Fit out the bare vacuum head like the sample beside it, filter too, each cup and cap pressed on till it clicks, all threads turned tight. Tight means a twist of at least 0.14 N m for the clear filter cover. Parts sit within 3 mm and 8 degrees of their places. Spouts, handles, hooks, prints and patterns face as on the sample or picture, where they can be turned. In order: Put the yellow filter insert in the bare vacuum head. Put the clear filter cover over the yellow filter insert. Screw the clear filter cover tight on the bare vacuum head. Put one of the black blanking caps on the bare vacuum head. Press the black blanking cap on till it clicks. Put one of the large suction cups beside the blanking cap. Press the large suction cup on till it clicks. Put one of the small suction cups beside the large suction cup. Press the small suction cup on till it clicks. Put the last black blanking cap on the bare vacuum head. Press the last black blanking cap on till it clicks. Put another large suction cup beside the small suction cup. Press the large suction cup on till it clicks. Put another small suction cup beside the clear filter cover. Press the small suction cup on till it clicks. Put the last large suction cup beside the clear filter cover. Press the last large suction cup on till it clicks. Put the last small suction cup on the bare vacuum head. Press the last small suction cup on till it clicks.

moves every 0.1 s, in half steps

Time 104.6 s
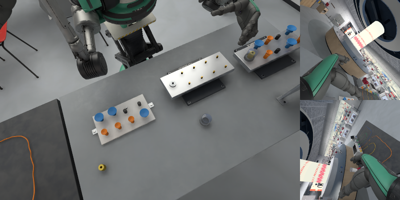C564 R412544307524490403409532474096t515488623i521606624m504606625r487607622l472604602e436625349 L554588351417498444444498583096t515512623i521394624m504394625r487393622l472396602e577643464

hold
B500498500
B499491500
R498500500 B498482500
B497472500
B496464500
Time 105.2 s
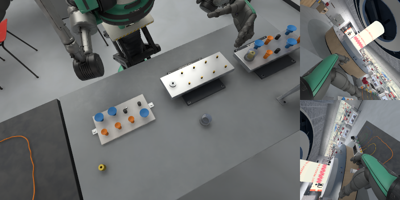C564 R407544305524490403409532474096t515488623i521606624m504606625r487607622l472604602e430625346 L550588348417497444444498583096t515512623i521394624m504394625r487393622l472396602e572643461

B495456500
L496498499 B494450501
B494444501
B493440501
B493438500
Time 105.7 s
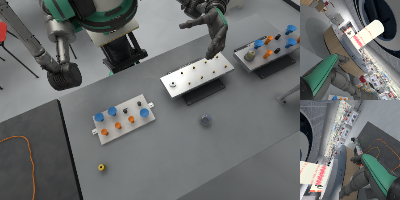C564 R384544294524490403409532474096t515488623i521606624m504606625r487607622l472604602e407625335 L526588337418497443444498582096t515512623i521394624m504394625r487393622l472396602e548643450

B493437500
B493437500
B493439501
B493443500
B494448500
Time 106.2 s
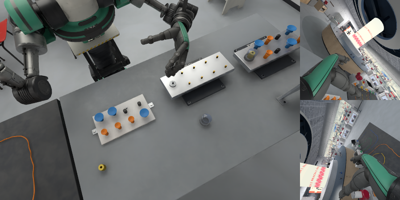C564 R358544281524490404409532474096t515488623i521606624m504606625r487607622l472604602e379625322 L500588325418498443443498582096t515512623i521394624m504394625r487393622l472396602e520643437

B495454500
B496461501
B497469500
B498477500
B499487500
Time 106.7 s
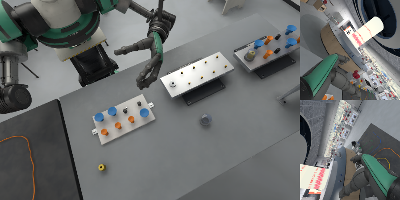C564 R338544272524490404409532474096t515488623i521606624m504606625r487607622l472604602e362625313 L481588315418498443443498582096t515512623i521394624m504394625r487393622l472396602e504643429

hold
hold
hold
hold
hold
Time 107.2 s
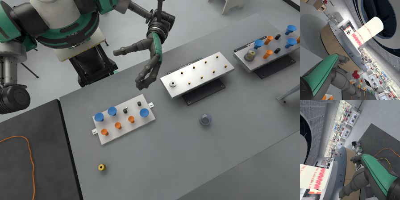C564 R338544272524490404409532474096t515488623i521606624m504606625r487607622l472604602e362625313 L481588316418497443443498582096t515512623i521394624m504394625r487393622l472396602e503643429

hold
Li499500500m500505500r500501500
Li497500500m500529496r500518501l500505503
Li496500500m501553477r501547490l503533506
Li495500500m502553460r502563461l507560489
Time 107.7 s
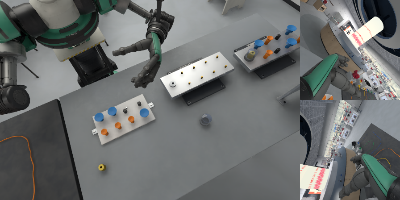C564 R338544271524490404409532474096t515488623i521606624m504606625r487607622l472604602e361625313 L480588315418498443443498582087t515512623i518394624m504425620r488415622l473406607e503643429

Lm502531455r502544450l507557460
Lm501511471r501518457l502530455
Lm500501489l501505469
Lm500501497r501501493l500500491
Lr501500498l501500498
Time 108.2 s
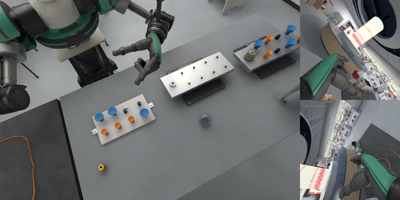C564 R338544271524490404409532474096t515488623i521606624m504606625r487607622l472604602e361625313 L480588315418498443443498582072t515512623i515395624m506456575r490460567l478462562e503643429

Ll501500498
Lr500500499
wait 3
L498496499499502504500
L494490498499502512500
L491482496499504520500e500498494
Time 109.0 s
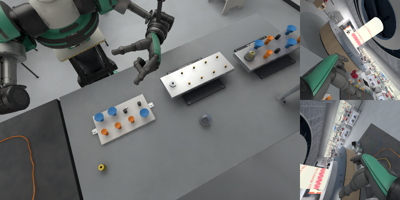C564 R338544271524490404409532474096t515488623i521606624m504606625r487607622l472604602e361625313 L480587315417495444444496583071t515512623i515395624m506457575r490460566l479461560e502643428

L487474495500508531500e500496492
L487466493500512541500e499494487
L486460490499514551500e498498483
L487456488501516560500e497498479
L487450486503520569500e498496477
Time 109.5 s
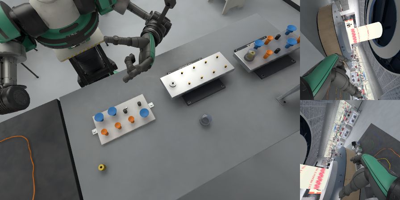C564 R338544271524490404409532474096t515488623i521606624m504606625r487607622l472604602e361625313 L477576313422459453460475588071t515512623i515395624m506457575r490460566l479461560e502643424

L489446485505526576500e496494474
L492446483507530584500e495492472
L499448481509532591500e493492469
L503450474512536598500e492490467
L508458469515540603500e493488465
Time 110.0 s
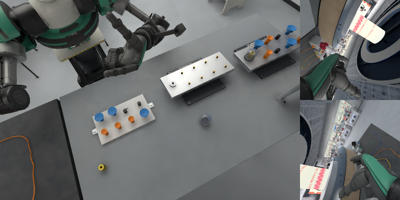C564 R338544271524490404409532474096t515488623i521606624m504606625r487607622l472604602e361625313 L477561308462414465514457589071t515512623i515395624m506457575r490460566l479461560e501640417

L510464463518546608500e491486463
L513476456520550613500
L511486449523552618500
L507500442525554618500
L502512436525554620500
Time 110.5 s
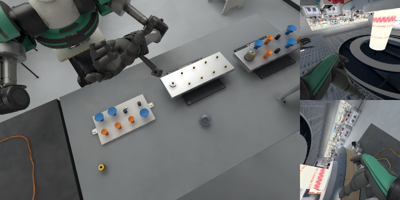C564 R338544271524490404409532474096t515488623i521606624m504606625r487607622l472604602e361625313 L483557297527417451574486565071t515512623i515395624m506457575r490460566l479461560e498636407

L493526432526554622500e486478459
L483536430528554623500e489470462
L476544432526550624500e489468462
L466554433526546624500e485470463
L458562438528540623500e485470463
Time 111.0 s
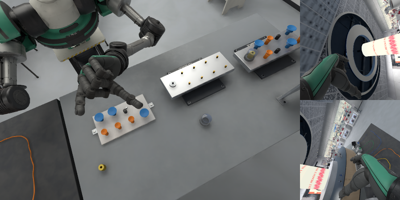C564 R338544271524490404409532474096t515488623i521606624m504606625r487607622l472604602e361625313 L478571276554491416565568535071t515512623i515395624m506457575r490460566l479461560e494630397

L450564444527534619500e482468464
L447568451528526617500e482468466
L445566459526518614500e481466468
L445568465528512608500e481468470
L447568474525504602500e482468473
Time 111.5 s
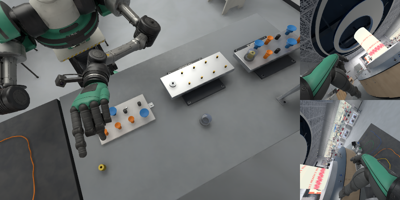C564 R338544271524490404409532474096t515488623i521606624m504606625r487607622l472604602e361625313 L465589266521546414496589546071t515512623i515395624m506457575r490460566l479461560e489623388

L451566481525496595500e482468475
L455562488525488589500e481468477
L460558494525484581500e481470479
L463554499523480572500e480472480
L470552503521478563500e482474483
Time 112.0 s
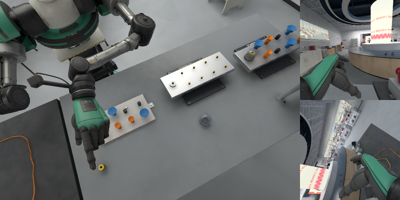C564 R338544271524490404409532474096t515488623i521606624m504606625r487607622l472604602e361625313 L452607263484565426431547556071t515512623i515395624m506457575r490460566l479461560e485615383

L474546506518476556500e484474483
L481540510517474548500e485478486
L483536510515474539500e485480488
L489530510512478532500e488482491
L489524510511480528500e488484491
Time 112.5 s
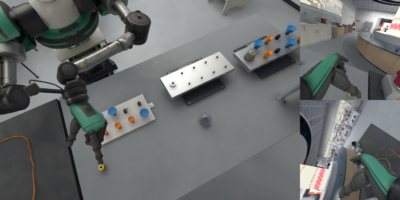C564 R338544271524490404409532474096t515488623i521606624m504606625r487607622l472604602e361625313 L448616265475566430410511542071t515512623i515395624m506457575r490460566l479461560e481610380

L493520511509484521500e491490494
L496514507507488514500e493492494
L499508504504492509500e497494497
hold
L498500501
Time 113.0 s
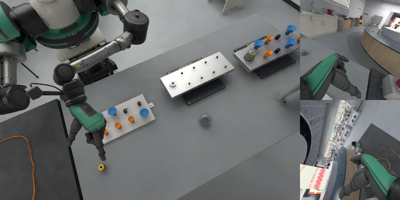C564 R338544271524490404409532474096t515488623i521606624m504606625r487607622l472604602e361625313 L447619267474567430406500534071t515512623i515395624m506457575r490460566l479461560e480609379

hold
L499500502500500500500
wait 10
L499498502
hold
hold
hold
hold
L500508500t500496501i500509502
L500522500t500491502i500515502
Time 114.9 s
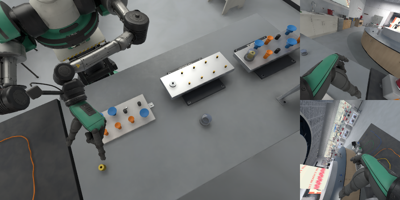C564 R338544271524490404409532474096t515488623i521606624m504606625r487607622l472604602e361625313 L447619267474567430406500534070t515511623i515397624m506457575r490460566l479461560e480609379

L500544500t500489501i500516501
L502562501t500487500i500512500
L502576501t500490500i500511500e504532507
L502578501t500489500i500512500e504532507
L499578502t500488500i500512500e500532506
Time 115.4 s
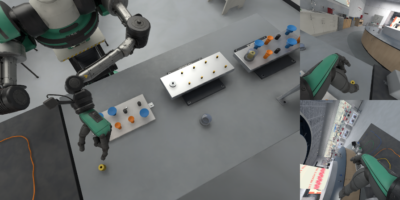C564 R338544271524490404409532474096t515488623i521606624m504606625r487607622l472604602e361625313 L447633267474567430406500534043t515495625i515417626m506457575r490460566l479461560e481616380

L499578502t500489500i500505500e498534506
L500564500t500490500i500504500
L500554500t500501500i500504500
L500534500t500497499i501509498m500500498r500500499l500500498
L499520502t500498500i500501500m500499500r499500500l500500499
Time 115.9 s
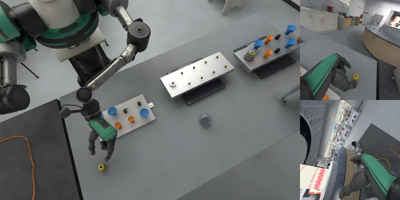C564 R338544271524490404409532474096t515488623i521606624m504606625r487607622l472604602e361625313 L447650267474567430406500535026t515484625i516429625m506457574r490460566l479461560e480623382

L499508502t500496500i500502500
Lt500492499i500505499m500500499r500499498l500499499
L500500500t500499500i500499500m500500501r500500501l500500501
Lt499500500i499496500
Lm500500501
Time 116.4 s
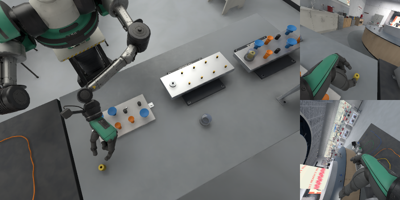C564 R338544271524490404409532474096t515488623i521606624m504606625r487607622l472604602e361625313 L447651267474567430406500535020t515479624i516430625m506456574r490460566l478461560e480624382

Lt500501500
hold
hold
L499504496
L497512489
L494524482
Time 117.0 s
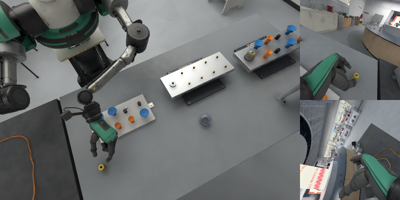C564 R338544271524490404409532474096t515488623i521606624m504606625r487607622l472604602e361625313 L447653266474567430406500535023t515480624i515427625m506457574r490460566l478461560e479624381

L493530478
L492534475
L492532475
L493528480
L496520484t500497500i500502500e480500489
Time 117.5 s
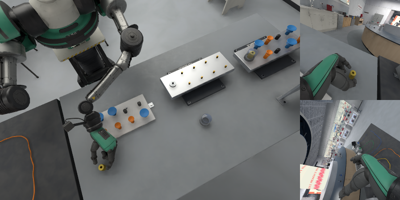C564 R338544271524490404409532474096t515488623i521606624m504606625r487607622l472604602e361625313 L445661260474567430406500535023t515480624i515427625m506457574r490460566l478461560e472627378

L499514489t500495500i500504500e487496493
L500508494t500495500e491498494
Lt500496500i500504500
Lt500496500i500504500
L500498500i500504500
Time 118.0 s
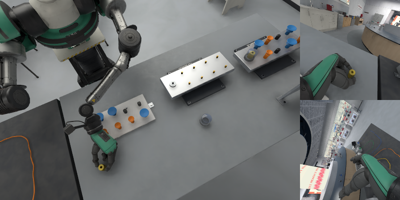C564 R338544271524490404409532474096t515488623i521606624m504606625r487607622l472604602e361625313 L445663259474567430406500535013t515473624i515433625m506457574r490460566l478461560e471626377

Lt500496500i500504500
Lt500496500i500504500
Lt500496500i500504500
L499494502t500496500i500504500
L499488502t500497499i500503499r500500499l501500499
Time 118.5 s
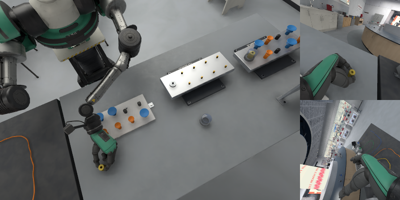C564 R338544271524490404409532474096t515488623i521606624m504606625r487607622l472604602e361625313 L445662259474567430406500535008t515469625i515436626m506457574r490460566l478461560e471626377

L500480500t500492497i501508497m500500497r500500497l501500498
L500476500t501487496i502513496l501500497
L500476500t501487496i502513496m500500497r500500497
L500480500m500500497r500500497l501500497
L500488500t501487496m500500497r500500497
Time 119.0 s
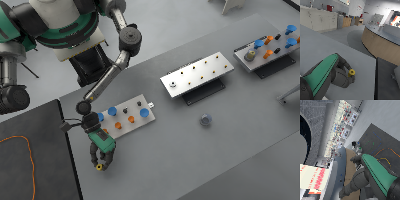C564 R338544271524490404409532474096t515488623i521606624m504606625r487607622l472604602e361625313 L445657258474567430406500534006t515468624i515438625m506456570r490460562l479461556e471624377

Lm500500497r500500497l501500498
Lm500500497r500499497l500500498
hold
Lm500500497r500499497l500499498
L501494504
L506486508m500500497r500499498l500499498
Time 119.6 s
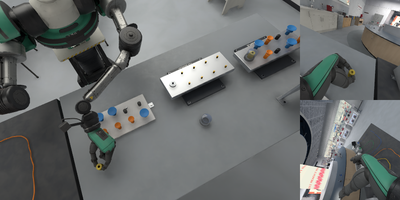C564 R338544271524490404409532474096t515488623i521606624m504606625r487607622l472604602e361625313 L445657259474567430406500535006t515468624i515438625m507456565r490460558l479460553e472624377

L512468516500498500500
L522450526e538480514
L533434541m500499499r500499499l500499499e554474524
L543428557500498500500e567474536
L552428569e572478548
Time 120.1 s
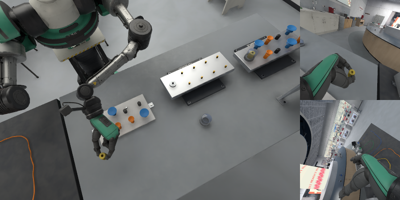C564 R338544271524490404409532474096t515488623i521606624m504606625r487607622l472604602e361625313 L452642268476567429406500533007t515468624i515438625m507455563r490458556l478459551e482620382

L560440578500498500500r499498499l500499500e574484556
L567456583500498500500e575488569
L570474588e571496576
L572488591502498501500e569500586
L573496591502498501500e561502592
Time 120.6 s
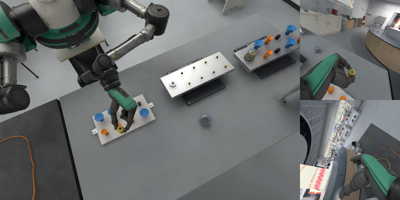C564 R338544271524490404409532474096t515488623i521606624m504606625r487607622l472604602e361625313 L469634289477567429405500531007t515468624i515438625m507455563r490457555l478458551e500618399

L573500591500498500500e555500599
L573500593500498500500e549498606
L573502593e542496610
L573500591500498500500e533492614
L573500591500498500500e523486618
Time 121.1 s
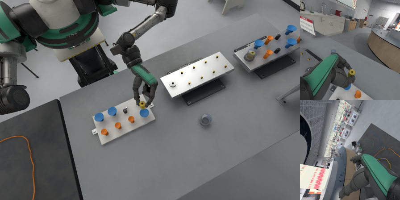C564 R338544271524490404409532474096t515488623i521606624m504606625r487607622l472604602e361625313 L486634310478566428404500529007t515468624i515438625m507455563r490457555l478458551e512617426

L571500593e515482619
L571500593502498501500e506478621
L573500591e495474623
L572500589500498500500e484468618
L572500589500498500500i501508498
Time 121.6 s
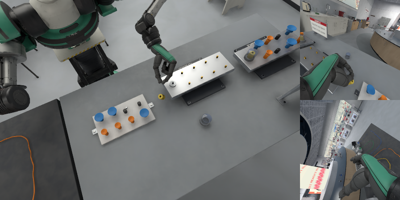C564 R338544271524490404409532474096t515488623i521606624m504606625r487607622l472604602e361625313 L506634335480566428404500527000t516459621i517447622m507455563r490457555l478458551e512611456

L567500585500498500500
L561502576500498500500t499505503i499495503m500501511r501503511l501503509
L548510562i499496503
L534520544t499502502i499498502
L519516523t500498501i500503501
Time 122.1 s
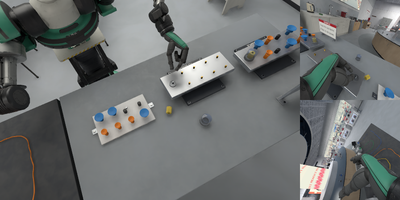C564 R338544271524490404409532474096t515488623i521606624m504606625r487607622l472604602e361625313 L518636351480566428404500526000t515463624i516443626m507456574r491460566l479461560e505604477

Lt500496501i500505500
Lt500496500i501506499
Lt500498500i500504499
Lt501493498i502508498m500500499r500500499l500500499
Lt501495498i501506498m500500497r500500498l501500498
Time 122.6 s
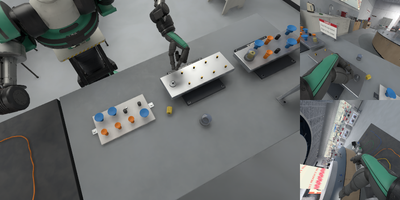C564 R338544271524490404409532474096t515488623i521606624m504606625r487607622l472604602e361625313 L518637351480566428404500526000t515460625i517448626m507456574r491460566l479461560e504604478

L500498500499502498500t500498499i500503499
L499498498499506496500t500508500i499492501m499500500
L500498492498510491500t500517500i498481500m500500503r499500501l500500501
L500496485497516487500t500519500i498479500m500500503
L499496481496524483500i499485499
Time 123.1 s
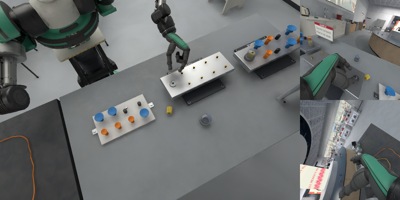C564 R338544271524490404409532474096t515488623i521606624m504606625r487607622l472604602e361625313 L518636349479567428406507535018t515476624i515430626m506456574r490460565l479461559e504604478

L499496479495528478500t500506500r500500501l500500501
L498494477494530476500
L498494477494532474500
L498494475494532474500
L500494475494532474500
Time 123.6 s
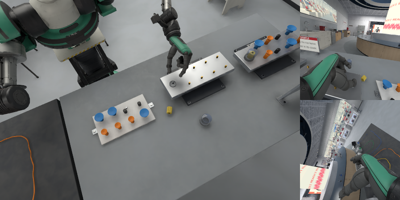C564 R338544271524490404409532474096t515488623i521606624m504606625r487607622l472604602e361625313 L518635343474569432423528557023t515480625i515427625m506456574r490460566l479461560e506605475

L498492475494532476500
L498492475494532476500
L498494475496532474500
L499496473496532474500
L497496472494532474500
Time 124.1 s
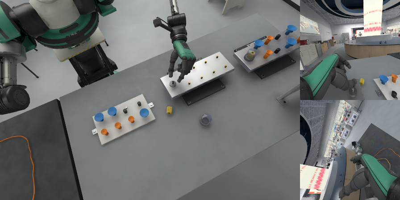C564 R338544271524490404409532474096t515488623i521606624m504606625r487607622l472604602e361625313 L517634337470572437449544574023t515480625i515427625m506456574r490460566l479461560e508608470

L498498475494532474500
L498498477494532474500
L496498476494532474500
L496498476492532473500
L496500476492532473500
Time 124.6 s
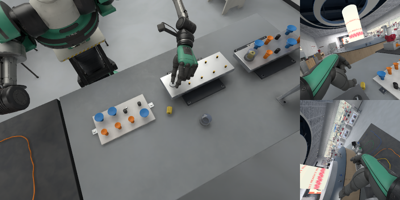C564 R338544271524490404409532474096t515488623i521606624m504606625r487607622l472604602e361625313 L517634331470575441478555581023t515480625i515427625m506456574r490460566l479461560e511613461

L497500479494532474500
L497500479494532474500
L497502479494532474500
L497504479494532474500e504518452
L497504479494532474500e505512450
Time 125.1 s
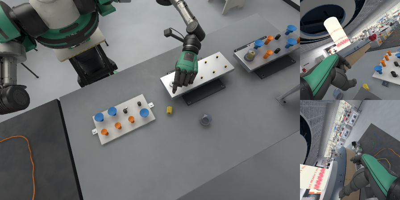C564 R338544271524490404409532474096t515488623i521606624m504606625r487607622l472604602e361625313 L516635325472579446517560578023t515480625i515427625m506456574r490460566l479461560e512619450

L499502481494532474500
L499506481496532474500
L499506481496530474500
L496506483494530476500
L496508484494532476500
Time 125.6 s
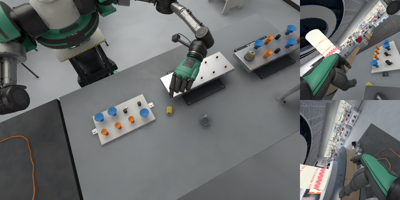C564 R338544271524490404409532474096t515488623i521606624m504606625r487607622l472604602e362625313 L516637321475583449550556566023t515480625i515427625m506456574r490460566l479461560e513621437

L498508483494532474500
L498510483496532474500
L498510485496530474500
L497510487496532474500
L497510487494532474500
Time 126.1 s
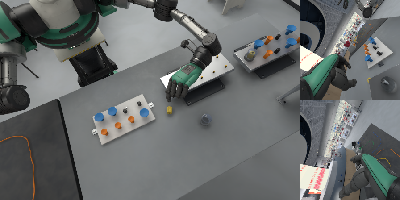C564 R338544271524490404409532474096t515488623i521606624m504606625r487607622l472604602e361625313 L515639317480586452577544546023t515480625i515427625m506456574r490460566l479461560e511621423

L497512487494532474500
L497514487496530474500
L497514487496530474500
L497514489496532474500
L499516489494532474500
